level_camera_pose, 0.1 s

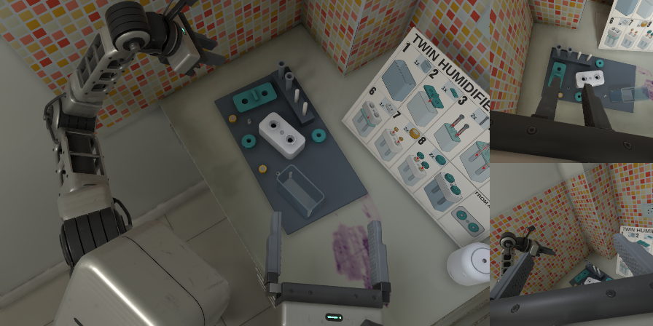R 67 563 119, 5 10 99, 98 17 -7, 110. L -100 774 507, 55 79 27, 44 0 -90, 30. Base. Camera 1108, -5 94 34, 100 5 0
R517641280505510599598517493110 L475694377555579527544500410030 B500500500

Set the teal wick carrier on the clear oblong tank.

hold
